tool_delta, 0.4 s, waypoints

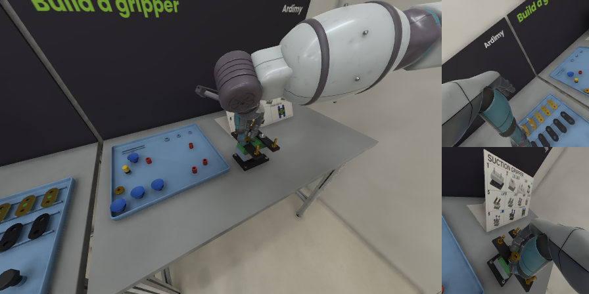R 87 314 403, 2 100 3, 59 -4 81, 22, tips 20 36 154, 34 79 154, 8 78 154. L -618 84 112, 0 100 0, 26 0 -97, 119, tips 21 14 152, 30 -130 154, 6 -130 154. Base. Head -15 42. Camera 441, 0 67 75, 100 0 0

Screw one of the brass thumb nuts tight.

R498500500500504415510t501495499i500504500m500506500 L501500500500500500500 B500500500 E501500
